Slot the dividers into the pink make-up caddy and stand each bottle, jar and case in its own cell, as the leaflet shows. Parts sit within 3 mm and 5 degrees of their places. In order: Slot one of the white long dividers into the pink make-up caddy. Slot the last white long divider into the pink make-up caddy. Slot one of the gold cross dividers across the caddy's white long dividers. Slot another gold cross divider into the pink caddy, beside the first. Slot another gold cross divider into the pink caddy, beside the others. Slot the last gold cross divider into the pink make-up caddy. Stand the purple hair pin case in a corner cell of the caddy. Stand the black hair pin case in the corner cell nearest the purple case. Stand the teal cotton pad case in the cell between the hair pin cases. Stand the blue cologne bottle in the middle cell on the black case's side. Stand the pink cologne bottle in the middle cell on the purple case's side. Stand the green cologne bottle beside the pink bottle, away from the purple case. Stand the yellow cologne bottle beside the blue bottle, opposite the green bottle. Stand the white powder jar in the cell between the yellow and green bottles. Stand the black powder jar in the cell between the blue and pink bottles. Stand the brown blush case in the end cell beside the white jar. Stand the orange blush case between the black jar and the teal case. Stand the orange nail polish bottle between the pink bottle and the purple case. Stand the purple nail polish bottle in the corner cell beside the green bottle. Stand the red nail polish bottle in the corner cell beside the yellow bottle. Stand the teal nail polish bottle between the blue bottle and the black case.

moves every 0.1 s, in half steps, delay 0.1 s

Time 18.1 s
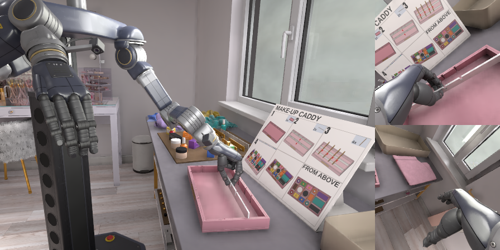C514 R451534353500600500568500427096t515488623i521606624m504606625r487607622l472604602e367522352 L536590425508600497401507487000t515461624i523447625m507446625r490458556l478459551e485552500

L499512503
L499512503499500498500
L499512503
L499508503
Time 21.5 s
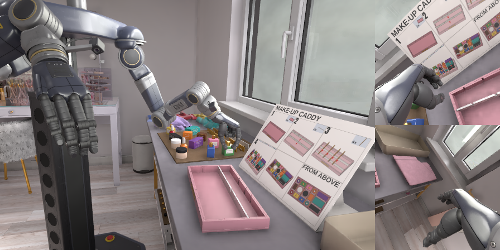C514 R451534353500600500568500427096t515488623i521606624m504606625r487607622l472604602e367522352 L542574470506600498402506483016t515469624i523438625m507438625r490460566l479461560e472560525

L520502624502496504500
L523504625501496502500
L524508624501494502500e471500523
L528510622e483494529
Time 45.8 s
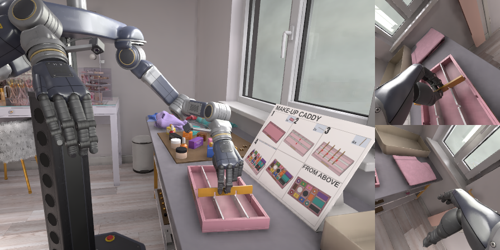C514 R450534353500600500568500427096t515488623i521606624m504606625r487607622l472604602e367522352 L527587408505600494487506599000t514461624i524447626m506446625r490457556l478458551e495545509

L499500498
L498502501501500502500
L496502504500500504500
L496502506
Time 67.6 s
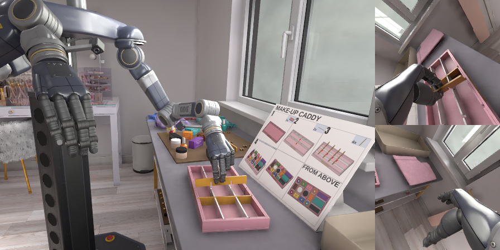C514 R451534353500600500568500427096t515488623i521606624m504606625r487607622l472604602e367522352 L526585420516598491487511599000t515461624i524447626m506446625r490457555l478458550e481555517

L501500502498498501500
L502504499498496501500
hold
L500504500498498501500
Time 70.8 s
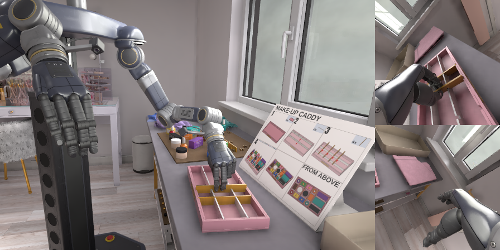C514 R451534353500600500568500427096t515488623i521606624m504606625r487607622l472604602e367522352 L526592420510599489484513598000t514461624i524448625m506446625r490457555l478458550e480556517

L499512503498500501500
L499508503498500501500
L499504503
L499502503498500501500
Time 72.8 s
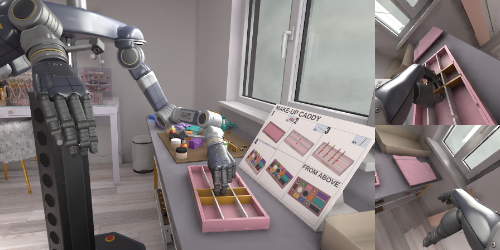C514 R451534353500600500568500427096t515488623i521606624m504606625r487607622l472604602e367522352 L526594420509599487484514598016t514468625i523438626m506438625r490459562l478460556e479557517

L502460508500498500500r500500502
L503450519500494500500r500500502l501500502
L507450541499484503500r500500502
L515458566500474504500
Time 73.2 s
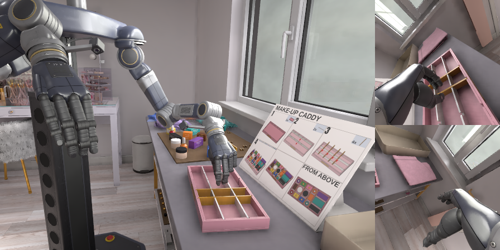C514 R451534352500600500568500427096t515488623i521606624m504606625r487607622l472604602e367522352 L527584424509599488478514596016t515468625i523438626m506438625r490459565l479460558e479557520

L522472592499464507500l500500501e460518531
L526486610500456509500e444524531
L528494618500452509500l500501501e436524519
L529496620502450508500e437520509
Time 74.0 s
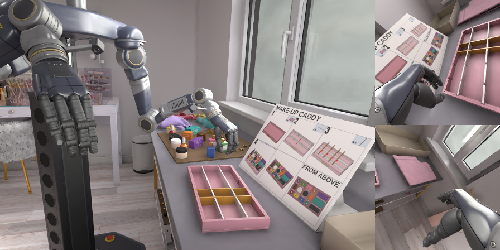C514 R450534353500600500568500427096t515488623i521606624m504606625r487607622l472604602e367522352 L539579471505600492422509562016t515468625i523438626m506438625r490459566l478461560e457564526

L530496622503450505500e489500505
L530496622503450505500
L530496622503450505500
L530494622503450505500
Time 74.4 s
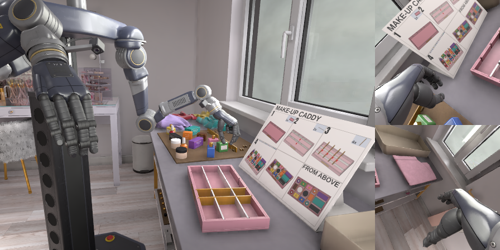C514 R451534353500600500568500427096t515488623i521606624m504606625r487607622l472604602e367522352 L546578498503600495404505527016t515468625i523438626m506438625r490459566l478461560e454565527

L530494622504450504500
L529496620504452504500
L526506605504456503500e520488526
L523516589504462503500
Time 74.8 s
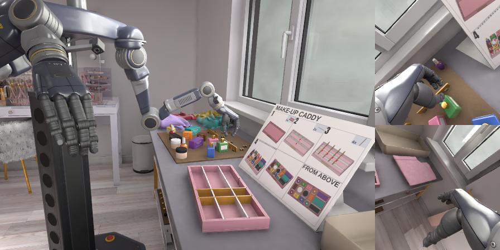C514 R451534353500600500568500427096t515488623i521606624m504606625r487607622l472604602e367522352 L553577525501600498401501490016t515468625i523438626m506438625r490459566l478461560e457563530

L514526564503474501500
L509530540502484499500
L503528519
L500522504502498499500
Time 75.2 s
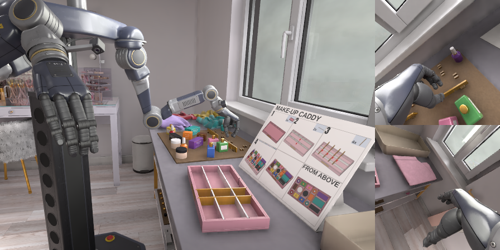C514 R451534353500600500568500427096t515488623i521606624m504606625r487607622l472604602e367522352 L556584538500600499404500472016t515468625i523438626m506438625r490459566l478461560e458562533

L498512501
hold
L497500499500500500500
hold
hold
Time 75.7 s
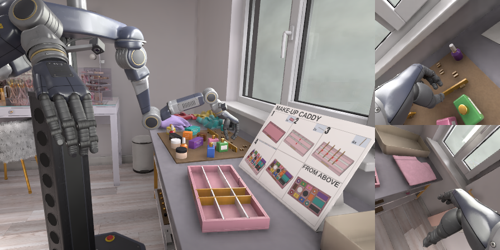C514 R451534353500600500568500427096t515488623i521606624m504606625r487607622l472604602e367522352 L556586538500600500404500472016t515468625i523438626m506438625r490459566l478461560e458563532

hold
L500506500
L500516500
L500528500
L499532498
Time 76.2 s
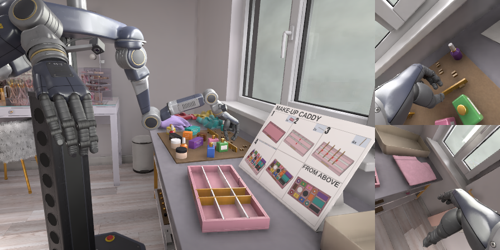C514 R451534353500600500568500427096t515488623i521606624m504606625r487607622l472604602e367522352 L556589537500600500404500472016t515468625i523438626m506438625r490459566l478461560e457563531

L499526498
L498518501
L498508501
hold
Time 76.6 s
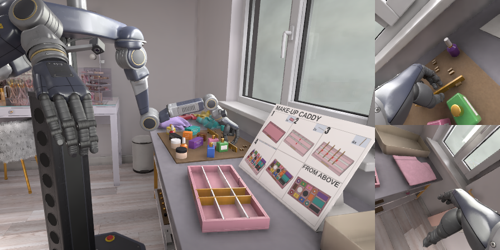C514 R451534353500600500568500427096t515488623i521606624m504606625r487607622l472604602e367522352 L556594537500600500404500472016t515468625i523438626m506438625r490459566l478461560e456564530

hold
Lt500495500i500505500m500504500
Lt500494500m500505500
Lt500494500i500506500m500505500
Lt500494500i500506500m500505500
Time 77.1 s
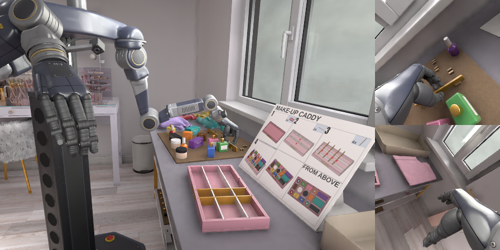C514 R451534353500600500568500427096t515488623i521606624m504606625r487607622l472604602e367522352 L556594537500600500404500472009t515465625i524442626m506441625r490459566l478461560e456564530

Lt500494500i500506500m500505500
Lt500498499i500503499m500505500
Lt501494498i499503499m500501499
Lt501488496i499505498m500502498r500500498l501499498
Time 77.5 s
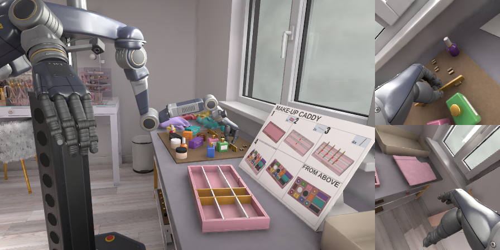C514 R451534353500600500568500427096t515488623i521606624m504606625r487607622l472604602e367522352 L556594537500600500404500472001t514462626i524446626m506446626r490459566l478461560e456564530

Lt502483494i498507497m500504497r500500497
Li498508497m500506497r500500497l501500497
L498498501r500500497l500500498
L499488503t501486495r500500497l500500498
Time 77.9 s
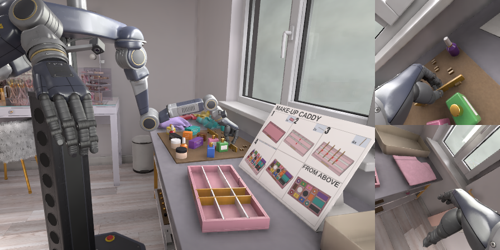C514 R451534353500600500568500427096t515488623i521606624m504606625r487607622l472604602e367522352 L556594537500600500404500472000t515460625i524446626m506445625r490459563l479460557e456564530

L498476501r500500497l500500498
L497456499
L498440496500504500500r500499497l501499498
L495436482500510500500e518488522
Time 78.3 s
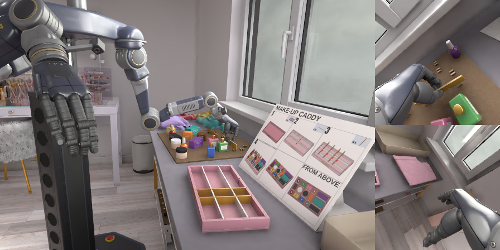C514 R451534353500600500568500427096t515488623i521606624m504606625r487607622l472604602e367522352 L556589537500600500404500472000t515460625i524446626m507445625r490460560l479461555e457563531

L490440462498520501500t502486495r500499497l500499498
L481458436498532501500
L477476411498542501500
L474490395498550501500r499499499l500499499
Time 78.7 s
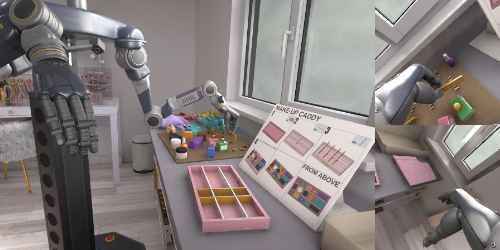C514 R451534353500600500568500427096t515488623i521606624m504606625r487607622l472604602e367522352 L554576528500600500401500487000t515460625i524446626m507445625r490459557l479459552e460562533

L471496389497556499500
L469500386497558499500e496502493
L469502386497558499500e504500498
L466504387497556499500e509500496
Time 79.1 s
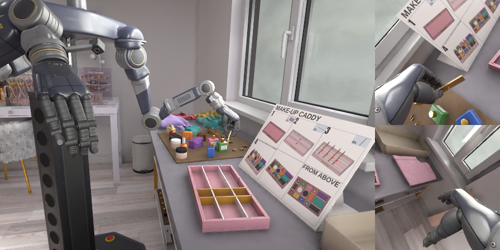C514 R451534353500600500568500427096t515488623i521606624m504606625r487607622l472604602e367522352 L547575500500600499406500533000t515460625i524446626m507445625r490458556l478458551e459562531

L463506386497556499500e513498495
L461508387496558497500e518496495
L460508388496558497500e525494496
L458510389499556498500e536490495
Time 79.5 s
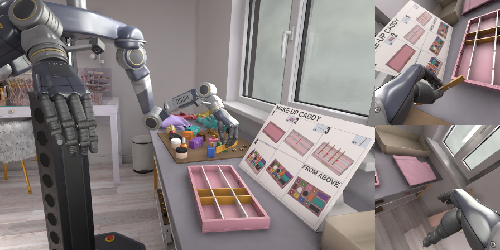C514 R451534353500600500568500427096t515488623i521606624m504606625r487607622l472604602e367522352 L540577478500600498426502567000t515460625i524446626m507445625r490458556l478458551e462562530

L458510389499556498500e543486492
L459510391496556497500e550482488
L461512396496552497500
L468516413497544499500
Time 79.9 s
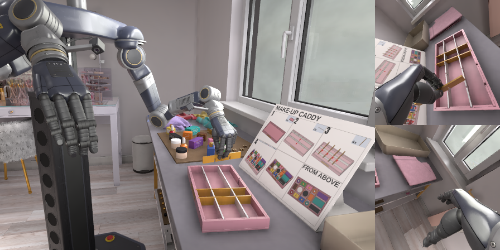C514 R451534353500600500568500427096t515488623i521606624m504606625r487607622l472604602e367522352 L530579453500600497462503592000t515460625i524446626m507445625r490458556l478458551e471559528

L476516434497534499500
L484514459497520499500
L492512479497510499500
L497506495
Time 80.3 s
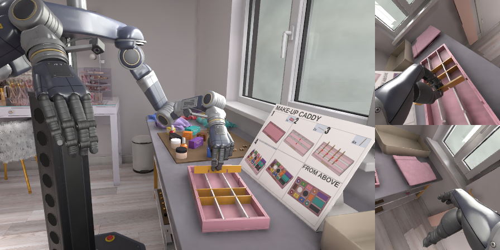C514 R451534353500600500568500427096t515488623i521606624m504606625r487607622l472604602e367522352 L525583437500600496488504599000t515460625i524446626m507445625r490458556l478458551e479556523

hold
hold
hold
L498504501500498496500
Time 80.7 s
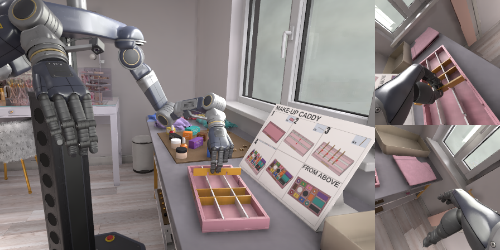C514 R450534353500600500568500427096t515488623i521606624m504606625r487607622l472604602e367522352 L524584436500600495489505599000t515460625i524446626m507445625r490458556l478458551e479556523

L496508502498496492500
L496510502498496492500
L499508503
L499508503499498498500
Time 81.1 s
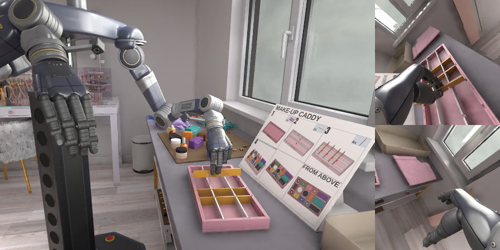C514 R450534353500600500568500427096t515488623i521606624m504606625r487607622l472604602e367522352 L524586436505600495487506599000t515460625i524446626m507445625r490458556l478458551e476558523

L499506503
hold
L497500504m499507496r500499499
L499502503
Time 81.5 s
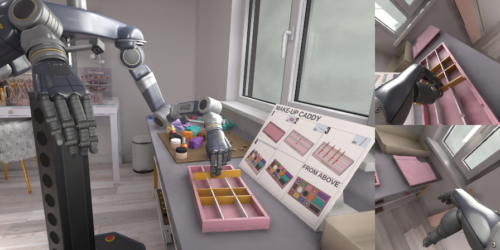C514 R451534353500600500568500427096t515488623i521606624m504606625r487607622l472604602e367522352 L524587436506600494486507599000t515460625i524446626m507445625r490458556l478458551e475558523

L500502500
L498502496
hold
L496502502501500502500
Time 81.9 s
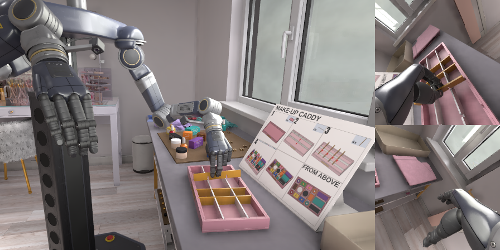C514 R451534353500600500568500427096t515488623i521606624m504606625r487607622l472604602e367522352 L524588436506600494486507599000t515460625i524446626m506445625r490457556l478458551e474559523

L496504504500500504500
L496504506
L498502505499500503500
L498500501499500503500
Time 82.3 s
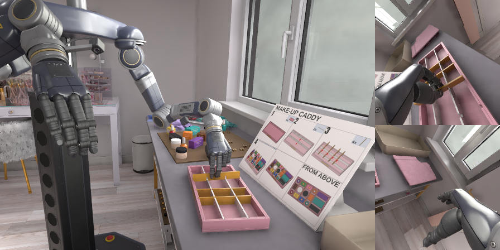C514 R451534353500600500568500427096t515488623i521606624m504606625r487607622l472604602e367522352 L524589436503600494486506599000t515460625i524446626m506445625r490457556l478458551e474559523

L499502498
L501502497499500503500
L502502499
L501504502
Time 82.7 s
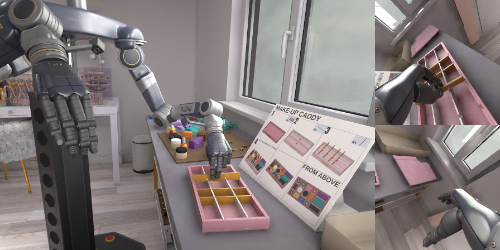C514 R451534353500600500568500427096t515488623i521606624m504606625r487607622l472604602e367522352 L524589436501600494486506599000t515460625i524446626m506445625r490457556l478458551e475558523

L500504504
hold
L499500503
hold
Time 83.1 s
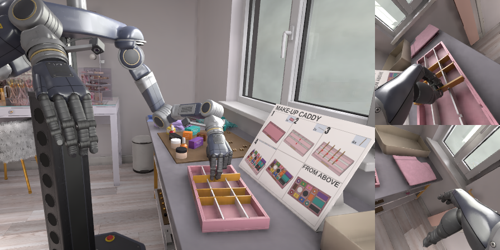C514 R451534353500600500568500427096t515488623i521606624m504606625r487607622l472604602e367522352 L524590436501600494486506599000t515460625i524446626m506445625r490457556l478458551e475558523

hold
L499502503
L499504503501500502500
L500508500
L500512500499500503500
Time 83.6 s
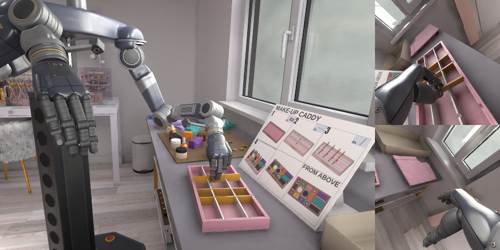C514 R450534353500600500568500427096t515488623i521606624m504606625r487607622l472604602e367522352 L524591436501600494486506599000t515460625i524446626m506445625r490457556l478458551e475558523

L499514503499500503500
L499512503
L498508501
L498506501499500503500
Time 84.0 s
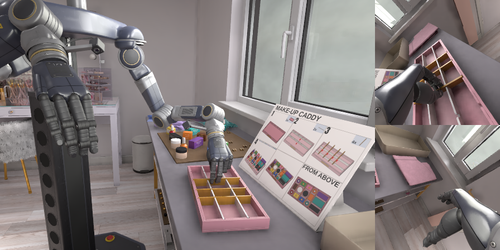C514 R451534353500600500568500427096t515488623i521606624m504606625r487607622l472604602e367522352 L524594436499600494486506599000t515460625i524446626m506445625r490457556l478458551e474559522

hold
L499500503500500500500
hold
hold
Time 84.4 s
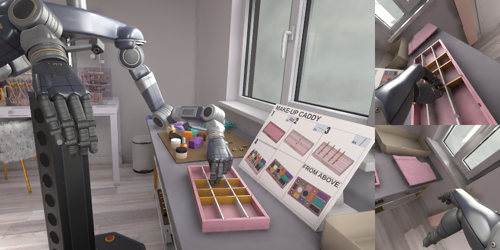C514 R450534353500600500568500427096t515488623i521606624m504606625r487607622l472604602e367522352 L524594436498600494486506599000t515460625i524446626m506445625r490457556l478458551e474559522

Lt502493498i499504499m500503499
Lt501500500i500501500m500501500
Lt500502500i500499500m500499500
Lt500503500i500497500m500497500
Lt500503500i500496500m500496500
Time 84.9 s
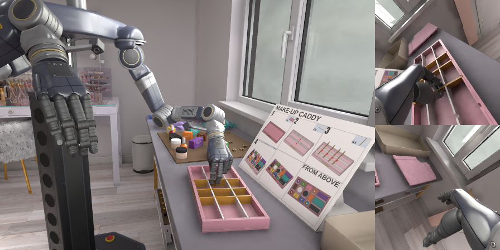C514 R450534353500600500568500427096t515488623i521606624m504606625r487607622l472604602e367522352 L524594436498600494486506599002t515462625i524445626m506444625r490457556l478458551e474559522

Lt500507500i500492500m500493500r500501502l500501501
Li500494499m500496500r501503503l500500503
Li500497499r500502506l500501504
Lr500501504
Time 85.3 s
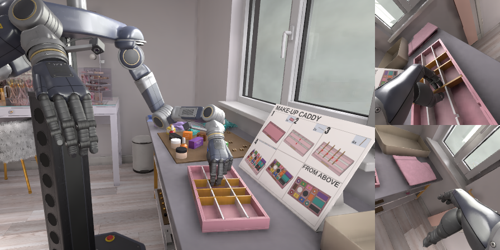C514 R451534353500600500568500427096t515488623i521606624m504606625r487607622l472604602e367522352 L524594436498600494486506599015t515468625i524438626m506438625r490459557l478459552e474559522

Ll501502505
L499494503r500500502l501502503
L499484503r500500502l501501503
L500468504r500500502
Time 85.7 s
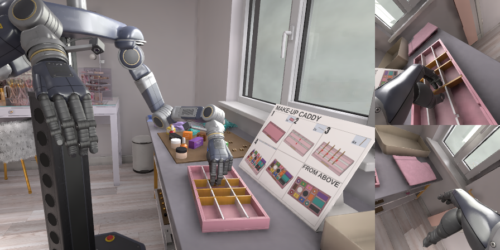C514 R451534353500600500568500427096t515488623i521606624m504606625r487607622l472604602e367522352 L524594436498600494486506599016t515469625i524438625m506438625r490460562l479461558e475559522

L497454513500496500500r500500502e513490512
L496450531500490500500r500500502l500500501
L493454557501484502500r500500502
L490468583501476502500
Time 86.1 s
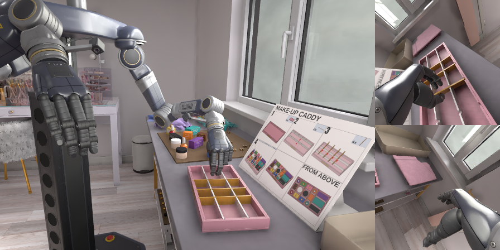C514 R451534353500600500568500427096t515488623i521606624m504606625r487607622l472604602e367522352 L524584441499600494480506598016t515469625i524438625m506438625r490460565l479461560e473559526

L487484607503468501500
L484494620504464503500
L482498625504462503500
L483502627504462503500
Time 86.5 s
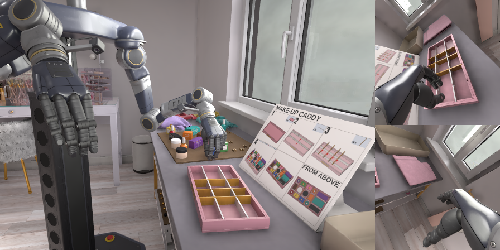C514 R450534353500600500568500427096t515488623i521606624m504606625r487607622l472604602e367522352 L522580461499600494460505591016t515469625i524438625m506438625r490460566l479461560e456564527

L485502626504462503500
L484502629504462503500
L484502629504462503500
L483502627504462503500
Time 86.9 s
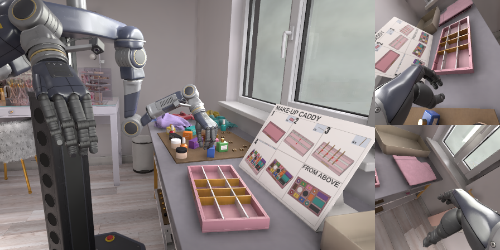C514 R450534353500600500568500427096t515488623i521606624m504606625r487607622l472604602e367522352 L518580493500600495432503573016t515469625i524438625m506438625r490460566l479461560e436568510

L484502629504460503500
L486502628504460503500
L490502628504462503500
L503502626503462501500
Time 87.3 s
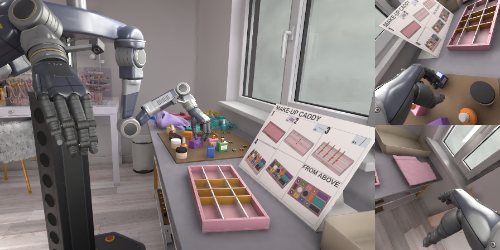C514 R450534353500600500568500427096t515488623i521606624m504606625r487607622l472604602e367522352 L515581517499600497415501552016t515469625i524438625m506438625r490460566l479461560e436568507

L516502622503462501500e528500542
L529502620503462501500e536498549
L544502614503462501500e539494556
L551504615503460501500
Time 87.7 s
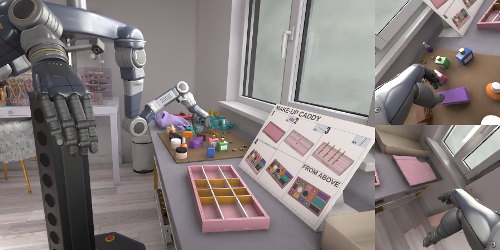C514 R451534353500600500568500427096t515488623i521606624m504606625r487607622l472604602e368522352 L520581548499600498402500521016t515469625i524438625m506438625r490460566l479461560e444567520

L553504614502460499500
L553504614504462498500
L552506613504462498500
L548508599504466498500
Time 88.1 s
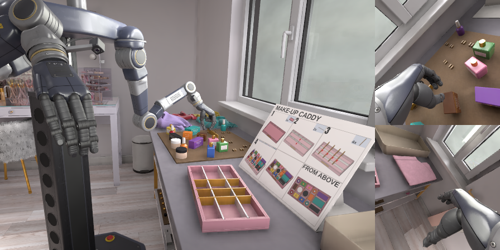C514 R451534353500600500568500427096t515488623i521606624m504606625r487607622l472604602e367522352 L532582574499600498400499492016t515469625i524438625m506438625r490460566l479461560e454563533

L538512580504472498500
L526514556502480499500
L513512531502488499500
L505508513
